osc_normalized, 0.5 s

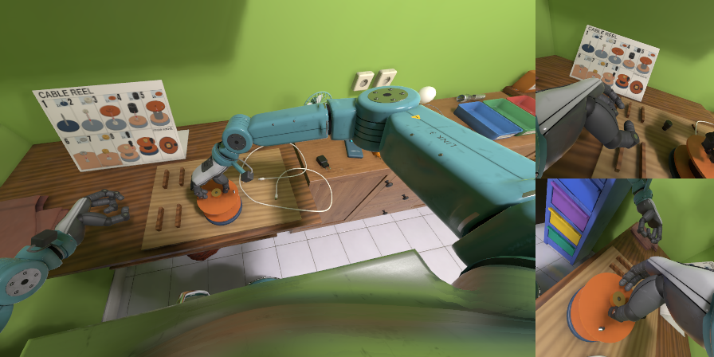R 417 90 947, 0 0 -100, -1 100 0, 45, tips 16 16 125, 23 76 125, 6 76 126. L 410 316 975, 42 -73 -54, -87 -50 0, 17, tips 17 -24 106, 17 -70 108, 6 -44 74. Base. Camera 118 -14 1415, 55 -11 -83, -20 -98 0

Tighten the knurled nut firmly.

[0.005, -0.005, -0.034, 0.000, 0.000, 0.000, 0.12, 0.000, 0.000, 0.000, 0.000, 0.000, 0.000, 0.000, 0.000, 0.000, 0.000, 0.000, 0.000, 0.000, 0.000, 0.000, 0.63, 0.000, 0.000, 0.000, 0.000, 0.000, 0.000, 0.000, 0.000, 0.000, 0.000, 0.000, 0.000]
